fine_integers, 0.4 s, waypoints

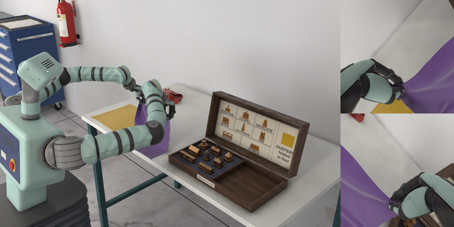R 660 -73 164, 1 0 -100, 100 -1 1, 0, tips 14 38 103, 18 46 104, 4 41 103. L 666 140 167, 0 0 -100, -100 1 0, 0, tips 14 -42 101, 19 -47 105, 3 -38 103. Base. Camera -373 -1291 953, 59 68 -43, 75 -66 -3
66013,-7310,16445,22245,22102,109,0,1382,3753,10257,1758,4567,10435,431,4144,10330,66557,14039,16701,-22109,22307,-57,0,1410,-4245,10133,1909,-4744,10534,322,-3781,10323,0,0,0

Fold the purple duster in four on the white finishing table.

67115,-7159,14812,22185,22028,284,0,1711,6322,8742,1605,2700,9441,425,3520,9992,67894,14188,14809,-22113,22321,49,0,1697,-6461,8716,1670,-2654,9454,452,-3044,9872,-40,1,0
